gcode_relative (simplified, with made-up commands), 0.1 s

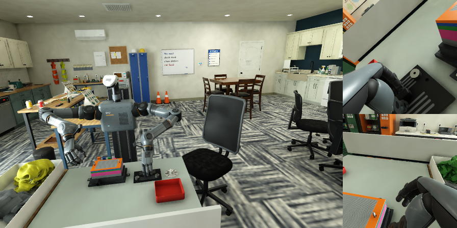R 557 -165 952, 2 53 -85, 99 -14 -7, 45, tips 17 16 123, 26 77 125, 6 77 125, -15 78 121. L 596 209 825, 1 1 -100, -100 8 -1, 12, tips 17 -31 124, 25 -60 125, 6 -59 124, -14 -58 121. Base. Camera 1587 236 1491, -95 14 -28, 15 99 -4

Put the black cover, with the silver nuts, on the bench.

T1 G91 G1 X0.0 Y0.0 Z0.0 A0.0 B0.0 C0.0 S44.8
T2 G91 G1 X0.0 Y0.0 Z0.0 A0.0 B0.0 C0.0 S13.5
T2 M100 (thumb) 0.0 1.0 0.1
T2 M100 (index) 0.0 -0.9 0.1
